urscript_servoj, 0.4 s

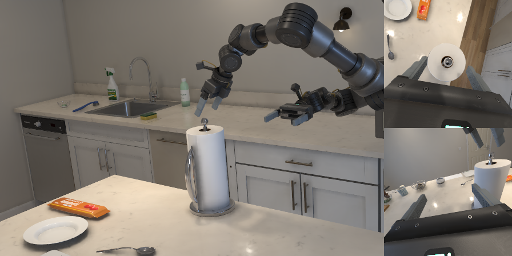R joints 64 -6 -76 98 -18 -19 -113, 412 314 1220, 7 99 -10, 100 -7 1, 110. L joints -26 135 21 98 -45 14 -41, 600 487 1287, 53 4 -85, 7 -100 0, 95. Torso joints 845. Camera -540 1865 1670, 64 -73 -24, -76 -64 -9
servoj([1.1239, -0.0962, -1.3211, 1.7110, -0.3197, -0.3388, -1.9682]) # right
rq_move(0) # right
servoj([-0.4575, 2.3482, 0.3686, 1.7092, -0.7796, 0.2522, -0.7190]) # left
rq_move(35) # left
set_torso([0.845])

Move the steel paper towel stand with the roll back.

servoj([1.1253, -0.0973, -1.3204, 1.7078, -0.3209, -0.3374, -1.9667]) # right
servoj([-0.2614, 2.3517, 0.3605, 1.8166, -0.8881, 0.3253, -0.6809]) # left
rq_move(0) # left
